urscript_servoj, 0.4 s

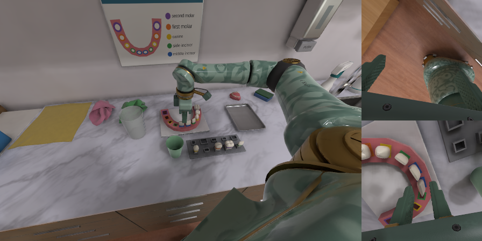R joints 93 62 -90 104 -127 102 -41, 490 -329 91, 1 0 -100, -79 61 -1, 26. L joints 62 71 -62 121 109 -107 82, 406 336 56, 0 0 -100, 0 -100 0, 110. Torso joints 270. Base. Head -38 45. Camera 159 -50 507, 56 -43 -71, -61 -79 0
servoj([1.6264, 1.0774, -1.5652, 1.8232, -2.2171, 1.7787, -0.7125]) # right
rq_move(195) # right
servoj([1.0747, 1.2429, -1.0848, 2.1184, 1.9057, -1.8652, 1.4225]) # left
rq_move(0) # left
set_torso([0.270])
set_base([0.000, 0.000, 0.0000])
set_head([-0.6623, 0.7872])

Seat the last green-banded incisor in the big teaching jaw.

servoj([1.6253, 1.3017, -1.5670, 2.0338, -2.2134, 1.7849, -0.7699]) # right
rq_move(196) # right
set_head([-0.6597, 0.7878])
